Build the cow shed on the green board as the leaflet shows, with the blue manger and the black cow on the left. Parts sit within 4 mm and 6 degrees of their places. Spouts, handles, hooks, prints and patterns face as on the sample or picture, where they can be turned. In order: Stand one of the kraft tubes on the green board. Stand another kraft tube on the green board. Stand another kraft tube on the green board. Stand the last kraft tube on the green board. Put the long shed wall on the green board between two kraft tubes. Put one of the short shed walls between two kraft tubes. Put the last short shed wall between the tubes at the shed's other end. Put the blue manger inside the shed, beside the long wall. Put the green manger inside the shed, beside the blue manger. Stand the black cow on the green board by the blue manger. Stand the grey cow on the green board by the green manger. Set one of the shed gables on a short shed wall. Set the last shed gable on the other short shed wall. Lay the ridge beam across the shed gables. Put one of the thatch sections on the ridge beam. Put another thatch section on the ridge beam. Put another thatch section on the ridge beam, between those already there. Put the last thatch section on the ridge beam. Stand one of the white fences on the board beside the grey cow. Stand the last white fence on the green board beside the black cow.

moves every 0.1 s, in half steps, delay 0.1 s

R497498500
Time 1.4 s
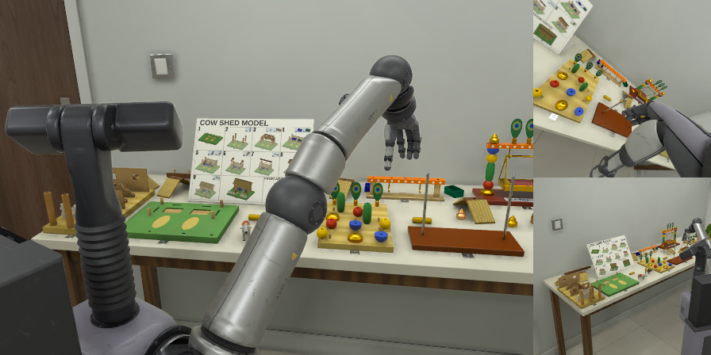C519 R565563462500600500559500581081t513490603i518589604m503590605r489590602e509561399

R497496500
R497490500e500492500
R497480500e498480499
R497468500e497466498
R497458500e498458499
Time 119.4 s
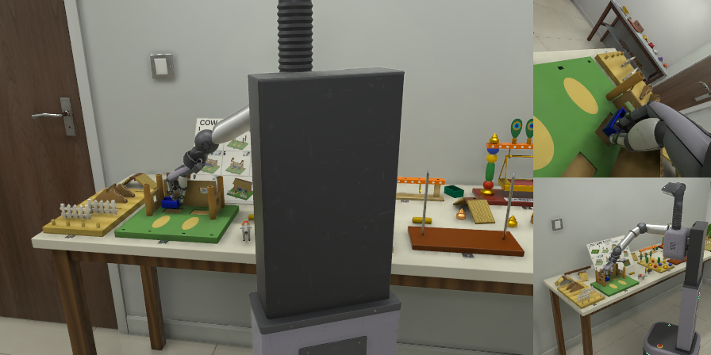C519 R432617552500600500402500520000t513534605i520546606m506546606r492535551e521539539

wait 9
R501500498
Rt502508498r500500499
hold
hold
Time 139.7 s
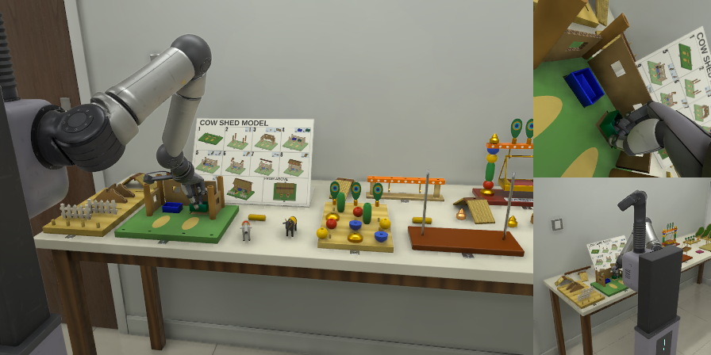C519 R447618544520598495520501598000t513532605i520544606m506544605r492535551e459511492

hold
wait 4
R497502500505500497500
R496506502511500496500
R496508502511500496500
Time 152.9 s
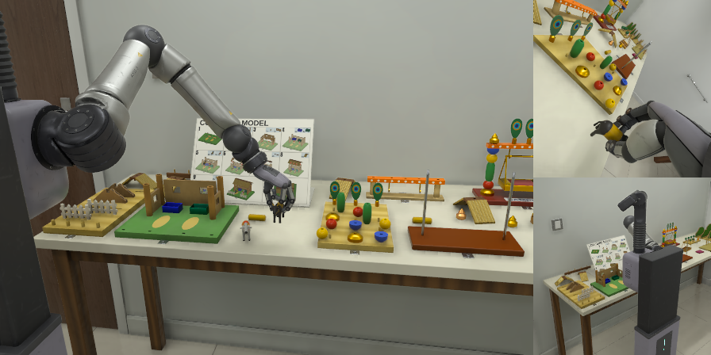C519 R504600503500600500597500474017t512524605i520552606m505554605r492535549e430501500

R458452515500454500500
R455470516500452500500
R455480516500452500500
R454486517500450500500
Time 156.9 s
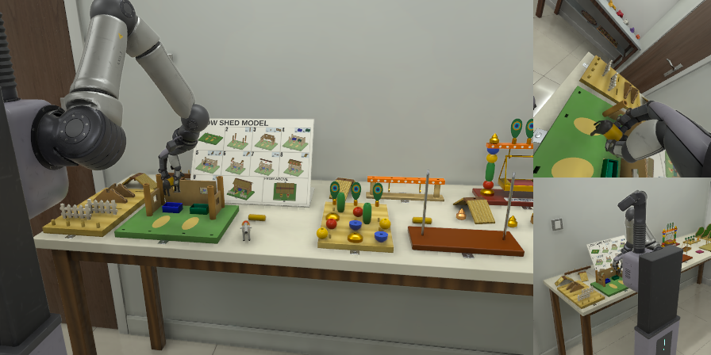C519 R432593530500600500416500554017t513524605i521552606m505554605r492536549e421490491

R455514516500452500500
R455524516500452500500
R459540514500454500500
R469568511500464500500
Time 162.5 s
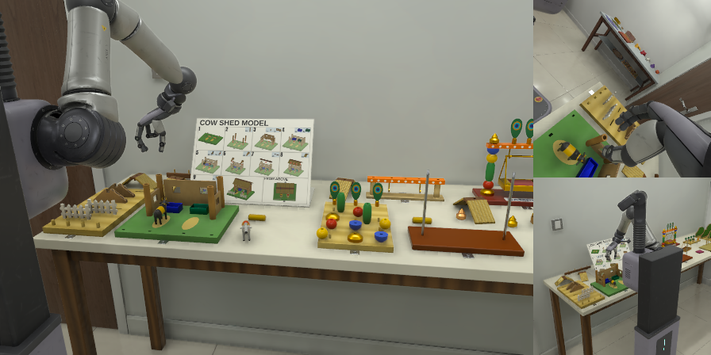C519 R422571534499600498403499523035t513515605i520563605m506563606r492534555e413484482

R497500500
R492506504502502504500
R479514514503504510500e517504508
R465524526505508516500e530508516
R446532539506514525500e544514522
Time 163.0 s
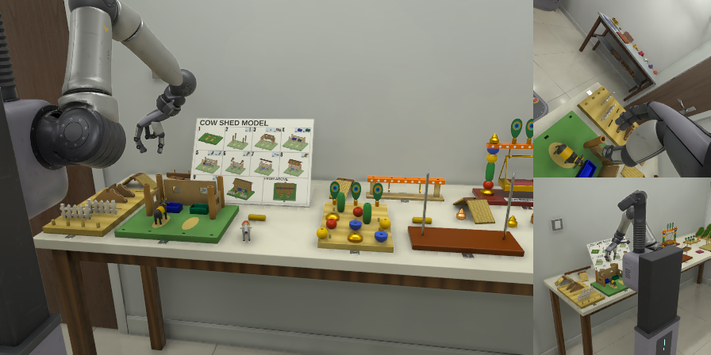C519 R419573535494600499403495525035t513515605i520563605m506563606r492534555e416485484

R431538550507522531500e555520527
R416540559505530539500e567528532
R407536564503538545500e579538536
R402530571497548553500e590550537
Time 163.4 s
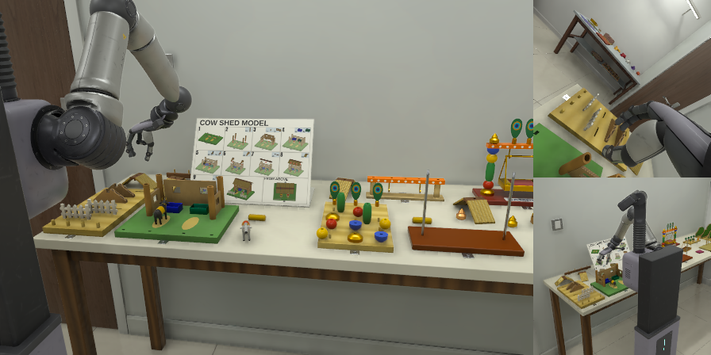C519 R406579545474597504411475539035t513515605i520563605m506563606r492534555e426489489

R405522576490560558500e600560538
R414512578479568562500e608572534
R427506570466574563500e613582525
R433506547447570558500e609586514
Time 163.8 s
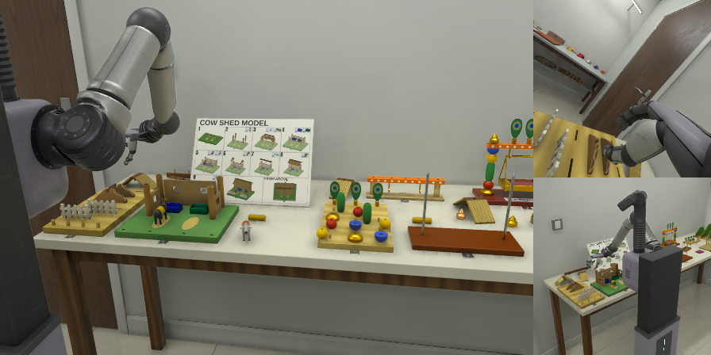C519 R390582558446583510444455569035t513515605i520563605m506563606r492534555e442500495

R432510506429558546500e597580502
R425510459418540530500e581568494
R422504424416524516500e564556489
R428496401418512504500e554548486
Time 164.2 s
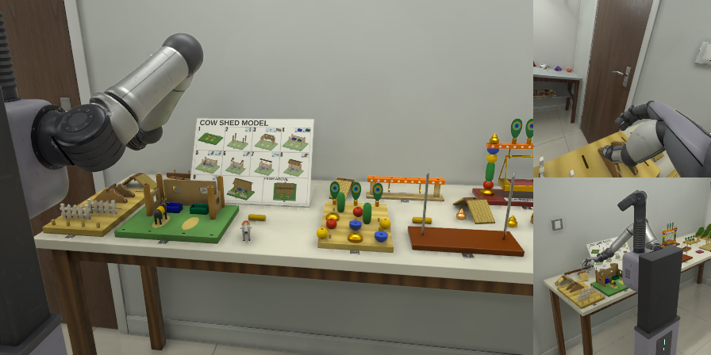C519 R378584555430571494474483595035t513515605i520563605m506563606r492534555e457512495

R442486392425506495500e549542483
R467482396437504484500e545540482
R497484409455504470500e546538477
R530490432476502456500e541536476
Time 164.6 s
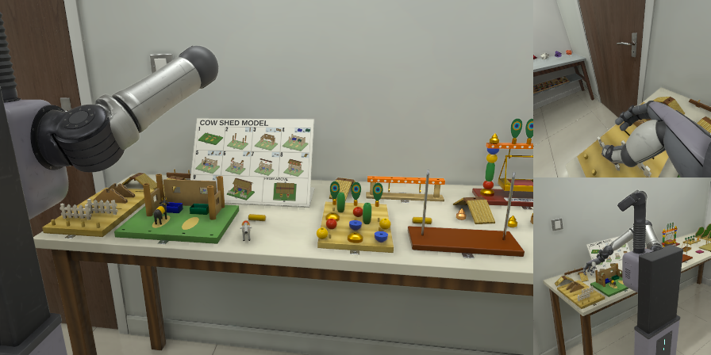C519 R371581537434569469478522595035t513515605i520563605m506563606r492534555e464518492

R558496459495502445500e537530476
R578496485510504439500e530524478
R592492503518510438500e528518477
R599484516524514440500e527516475
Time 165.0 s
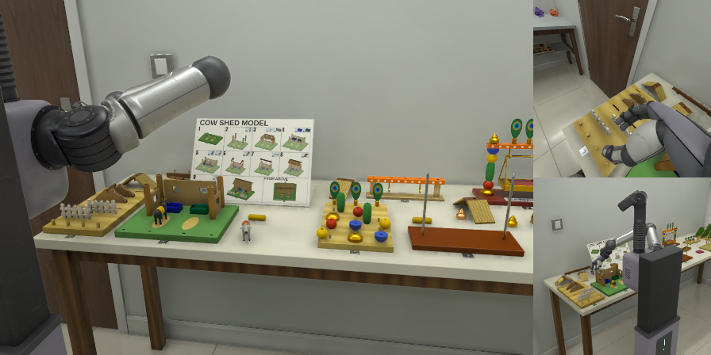C519 R383581532458586471489526596035t513515605i520563605m506563606r492534555e470522488

R600474522526518444500e524514476
R594468523525522448500e522512479
R585464521524524456500e515510484
R576464519521524463500e511508486
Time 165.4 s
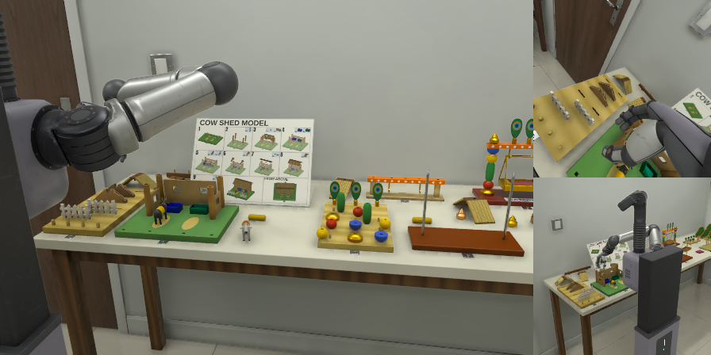C519 R400577536484598488506513599035t513515605i520563605m506563606r492534555e474525484

R565468515518522471500e510506487
R551472509514518475500e506506492
R536478505511512483500e505504494
R520486503506508489500
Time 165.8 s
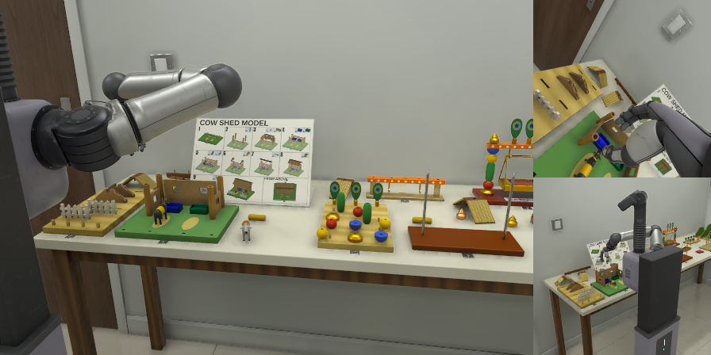C519 R411572539498600499518502598035t513515605i520563605m506563606r492534555e476526482

hold
hold
R498498499501500498500
hold
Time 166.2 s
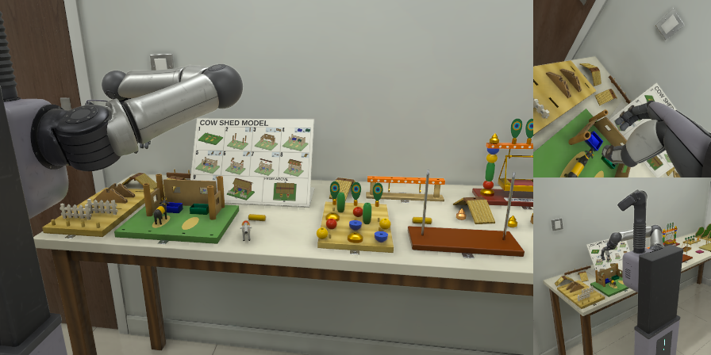C519 R412571539500600500520500598035t513515605i520563605m506563606r492534555e476526482

hold
R508504496500492500500
R520510490500482500500
R538516484500472500500
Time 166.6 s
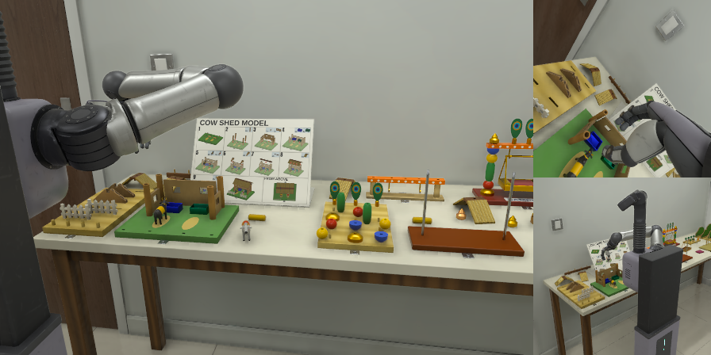C519 R413572538500600500516500599035t513515605i520563605m506563606r492534555e477527480

R549520480500462500500
R557524476500456500500
R560526476500454500500
R561526474500454500500
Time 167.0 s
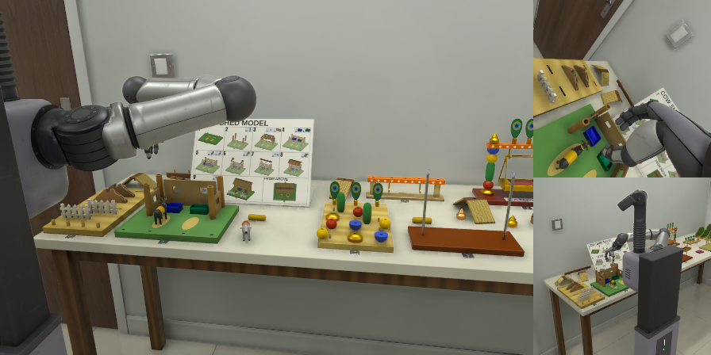C519 R423576535500600500493500600035t513515605i520563605m506563606r492534555e485533465

R562526475500454500500
R562526475500452500500
R562524475500452500500
R562524475500452500500
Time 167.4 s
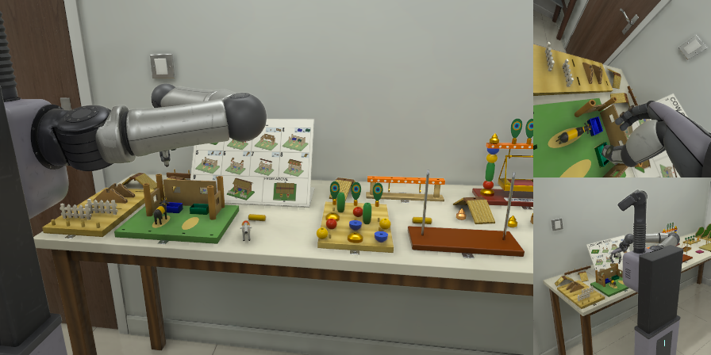C519 R433580530500600500467500594035t513515605i520563605m506563606r492534555e488538450

R562526475501452498500
R561526477501452498500
R562526475501452498500
R562526475500452500500
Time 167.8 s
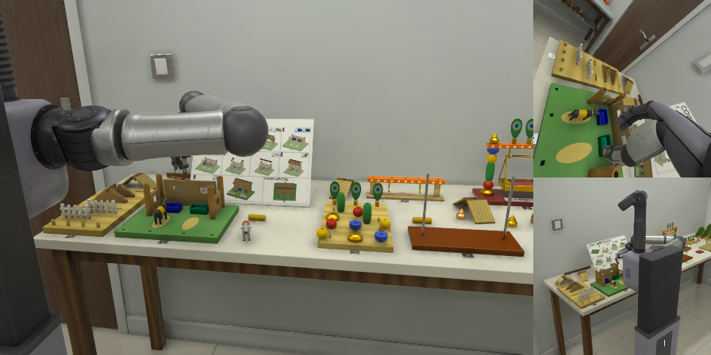C519 R444585526500600500442500582035t513515605i520563605m506563606r492534555e488542441

R564526476500452500500
R562526475500452500500
R561526477501452498500
R561526477501452498500
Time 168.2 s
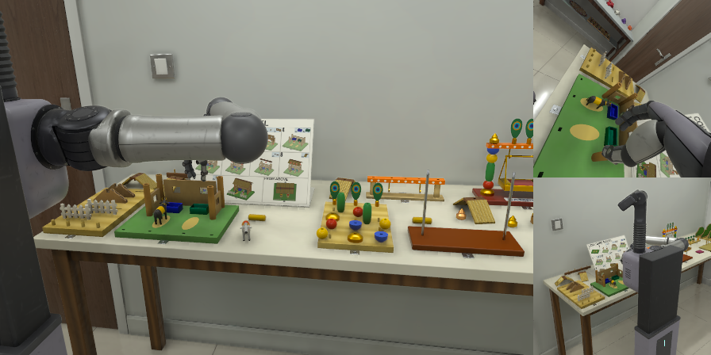C519 R455589522499600500422500563035t513515605i520563605m506563606r492534555e488544437

R561526477501452498500
R562524475500452500500
R562524475500452500500
R562524475500452500500
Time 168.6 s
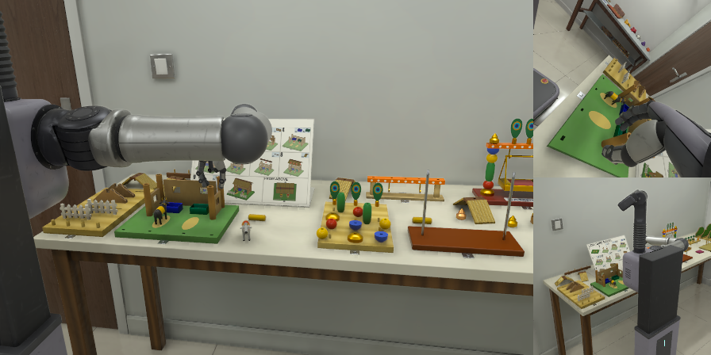C519 R466593518499600500408499540035t513515605i520563605m506563606r492534555e488544438

R561526477501452498500
R561528477500452497500
R561530477500452497500
R558536477500456500500
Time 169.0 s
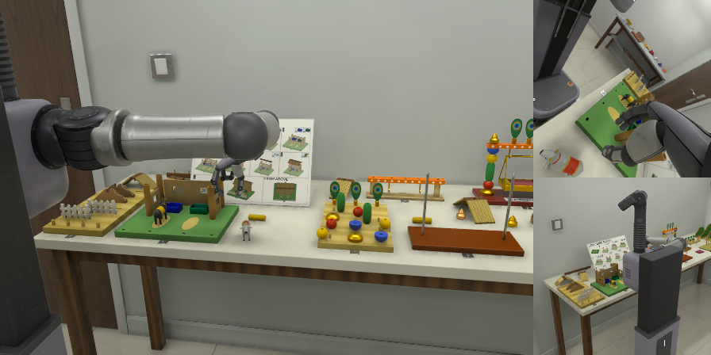C519 R476598514500600500401500513035t513515605i520563605m506563606r492534555e488543442

R552542479500460500500
R534546486500472500500
R516546492
R505532497
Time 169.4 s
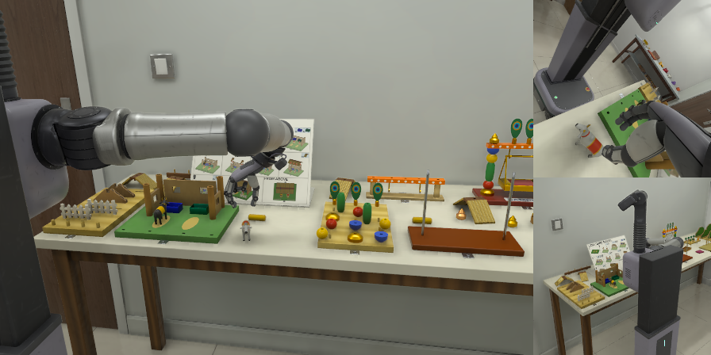C519 R483606511499600500400499495035t513515605i520563605m506563606r492534555e488543447

R500516500
hold
hold
hold
hold
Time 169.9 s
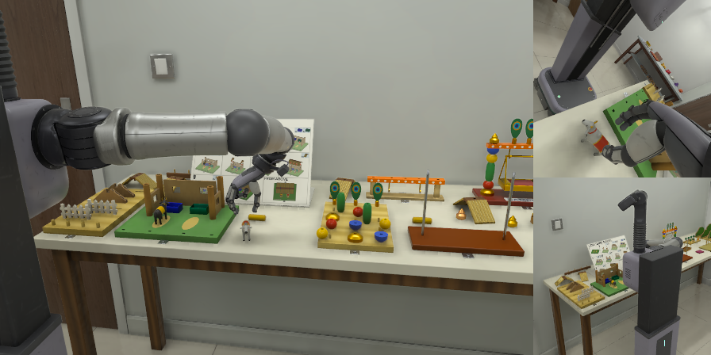C519 R483608511500600500400500494035t513515605i520563605m506563606r492534555e488544448

hold
R497516498
R497532498501502498500e499510504
R497548498e498512509
R499552502e497514513
R499546502
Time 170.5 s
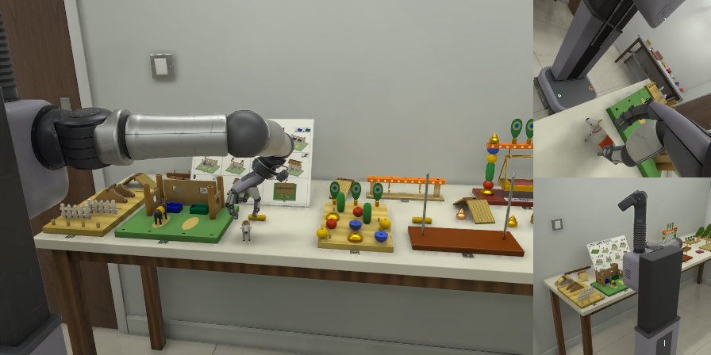C519 R483614511500600500400500495035t513515605i520563605m506563606r492534555e488545449

R497536500
R498520499
hold
R498502499
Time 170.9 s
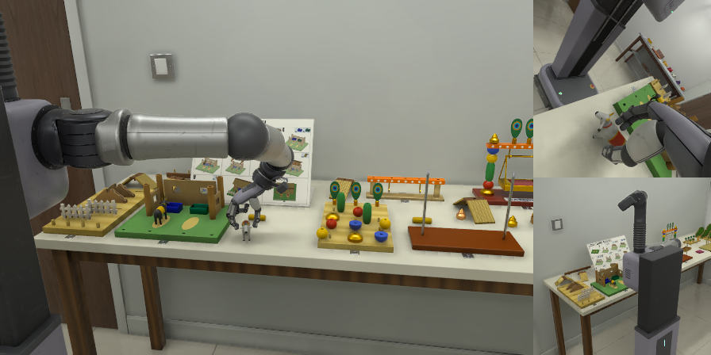C519 R483619511500600500400500495035t513515605i520563605m506563606r492534555e488546450

Rt500505500i500496500m500495500
Rt500506500
Ri500496500m500494500
Rt500505500i500496500m500494500
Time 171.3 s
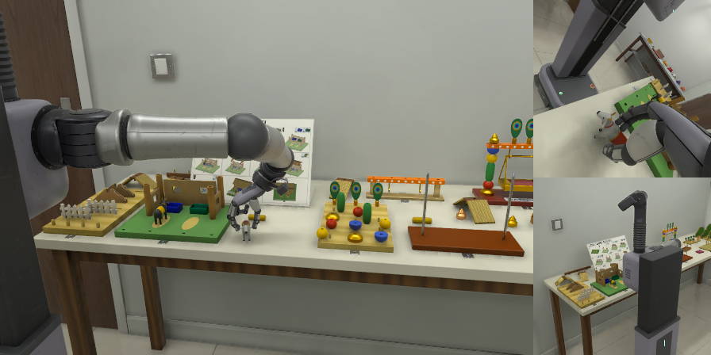C519 R483620511500600501400500495027t513520605i520559605m506559606r492534555e488546450

Rt500505500i500496500m500494500
Rt500505500i500496500m500494500
Rt500500499i500496500m500499499
Ri500496500
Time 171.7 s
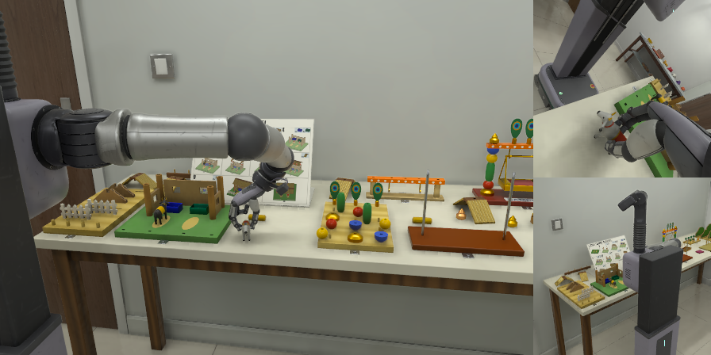C519 R483620511500600501400500495018t513523605i520555605m506553606r492534555e488546450

Ri500495500
Rt500502500i501500500m500499500
Rt500507499i500499499m500497499r500500499
Rt501509498r500500497
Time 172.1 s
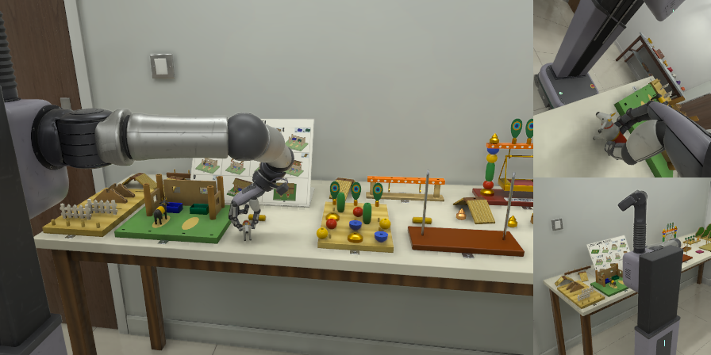C519 R483620511500600501400500495019t513522604i520553606m506553605r492534555e488546450

Ri499497499m499496499
Rt501506499
Rr500500498
Rt500506499r500500498
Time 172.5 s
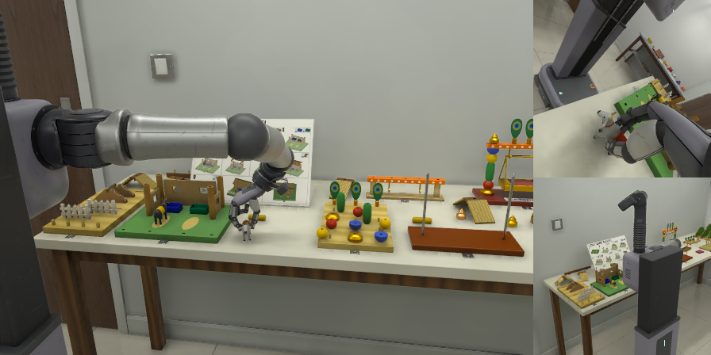C519 R483620511500600501400500495017t513523604i520553605m505553605r492534553e488546450

hold
Rr500501498
hold
R497486500
R497466500
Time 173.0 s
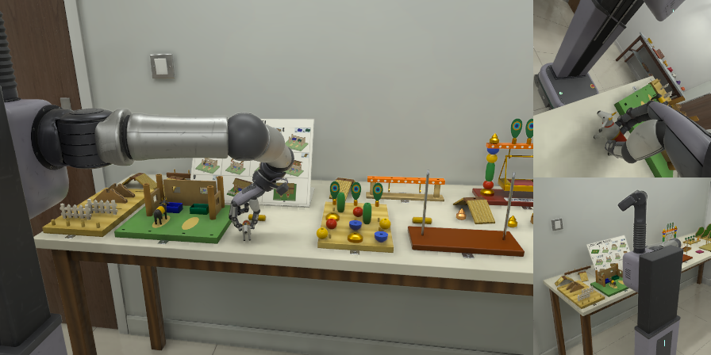C519 R483619511500600501400500495017t513523604i520553605m505553605r492535550e488546450

R497434500
R498402499
R495380503498504499500
R491368511498510499500
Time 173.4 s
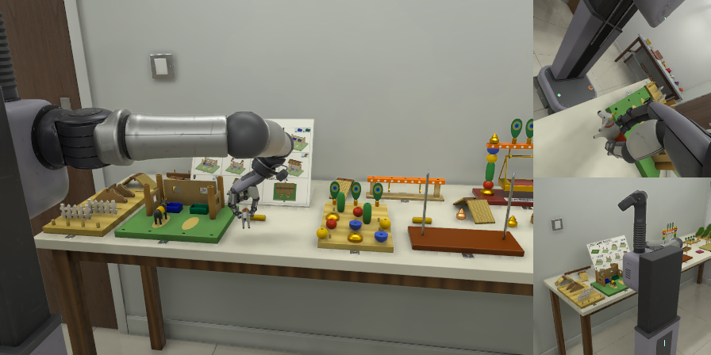C519 R483606511500600501400500495017t513523604i520553605m505553605r492535550e488544446

R483378525499520502500
R474400540499532502500
R465430551499542502500
R460454558500546500500
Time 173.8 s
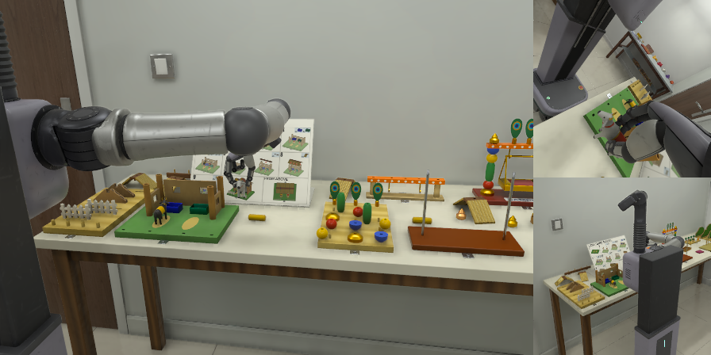C519 R480588517500600500401500511017t513523604i520553605m505553605r492535550e488541446

R460474560500548500500
R460486560500548500500
R462494559502548501500
R463496557502548501500
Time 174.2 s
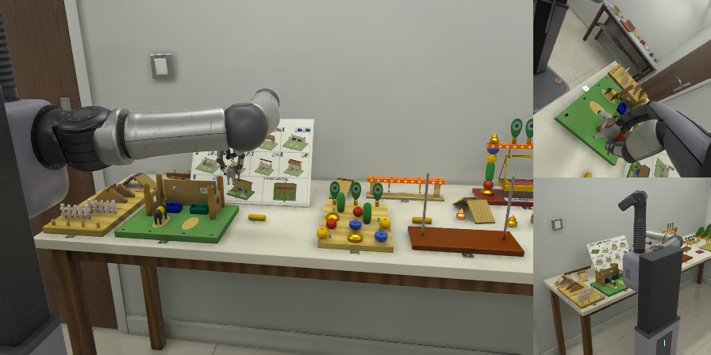C519 R473585527500600499407501538017t513523604i520553605m505553605r492535550e488540448

R464498556503550500500
R467498553500550500500
R469498549500548500500
R470498548500548500500
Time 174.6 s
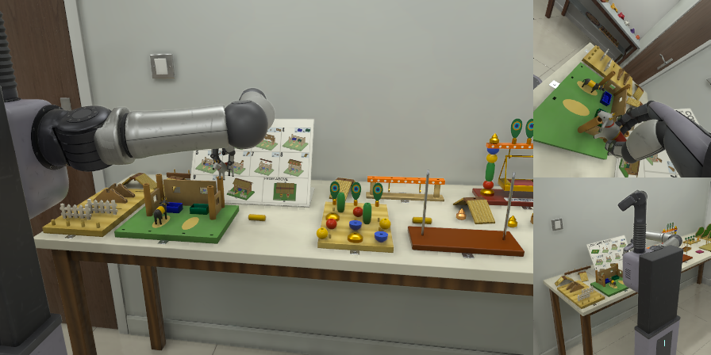C519 R468585536500600499422501562017t513523604i520553605m505553605r492535550e488539450

R473498545503548500500
R475498542503548500500e500500510
R478498538502548501500e499502514
R480500538500550500500
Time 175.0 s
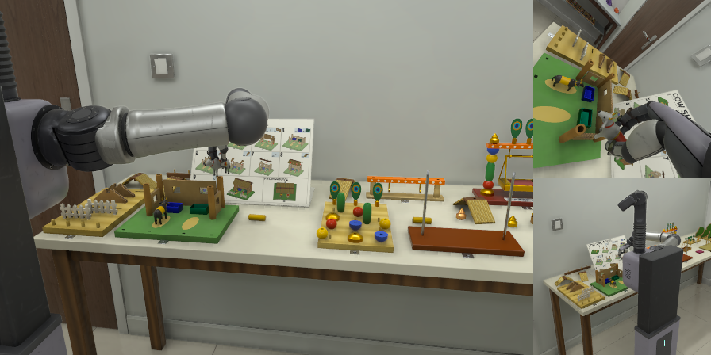C519 R464585543500600500442500581017t513523604i520553605m505553605r492535550e488539452

R483500535500550500500t499506498r500501499
R484498533500548500500
R485496529500548500500
R488498526500548500500
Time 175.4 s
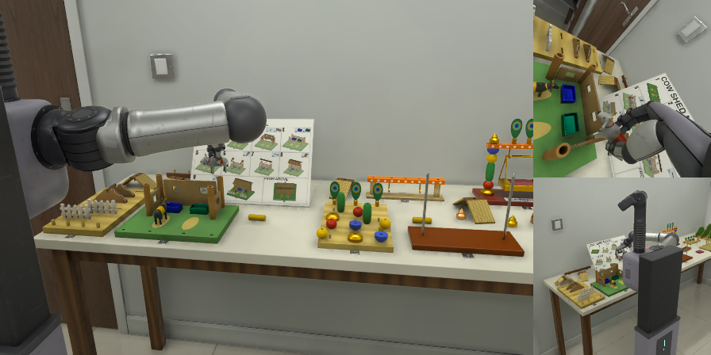C519 R462585549500600499467501594017t512523604i520553605m505553605r492536549e487538456

R487498523503550500500
R490498520503550500500
R489498517502550501500
R490498513500548500500
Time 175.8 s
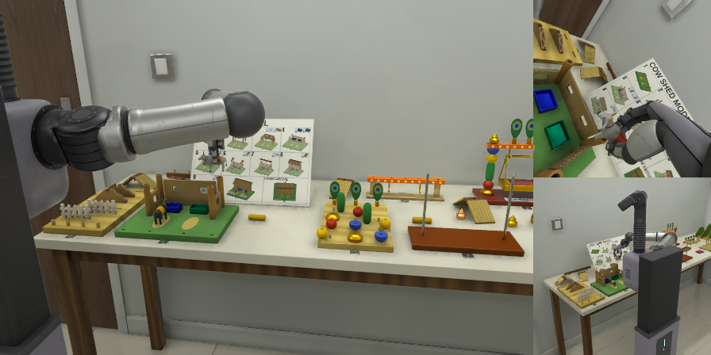C519 R460585553500600500495500600017t512523604i520553605m505553605r492536549e487536459

R490498510500548500500
R489498507500548500500
R490498503500550500500
R491498498500550500500e493500525
